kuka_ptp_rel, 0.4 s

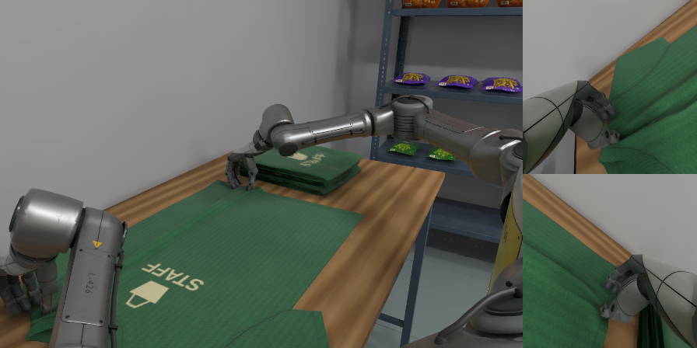R joints 75 65 -76 91 63 -55 53, 784 -338 17, 1 0 -100, 100 0 1, 30, tips 15 29 134, 25 75 135, 6 76 135, -11 74 131. L joints 58 51 -44 92 48 -76 46, 782 286 17, 2 0 -100, -100 0 -2, 29, tips 15 -29 134, 25 -74 135, 6 -75 135, -11 -73 131. Torso joints 519. Base. Camera 164 565 475, 49 -80 -36, -85 -52 0

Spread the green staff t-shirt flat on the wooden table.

R: PTP_REL {A1 -0.01, A2 0.15, A3 0.04, A4 0.26, A5 -0.10, A6 -0.04, A7 0.14}
R: GRIP(0.0)
R: SET_thumb({thumb_x 1.7, thumb_y 15.1, thumb_z -4.6})
R: SET_index({index_x -0.5, index_y -10.8, index_z -2.8})
R: SET_middle({middle_x 0.0, middle_y -8.3, middle_z -2.2})
R: SET_ring({ring_x 0.0, ring_y -4.5, ring_z 0.0})
L: PTP_REL {A1 -0.06, A2 0.11, A3 0.06, A4 0.26, A5 -0.03, A6 -0.08, A7 0.11}
L: GRIP(0.0)
L: SET_thumb({thumb_x 1.4, thumb_y -13.5, thumb_z -3.7})
L: SET_index({index_x -0.9, index_y 10.2, index_z -2.4})
L: SET_middle({middle_x 0.0, middle_y 6.9, middle_z -1.4})
L: SET_ring({ring_x 0.0, ring_y 4.0, ring_z 0.0})
